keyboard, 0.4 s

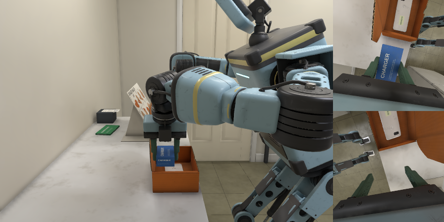R 74 269 1046, 0 100 0, -100 0 1, 87. L -4 283 655, 0 97 25, 100 0 0, 48. Base. Camera 1223, 0 23 97, 100 1 0

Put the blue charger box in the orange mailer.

L> d38 f13 w87 x10
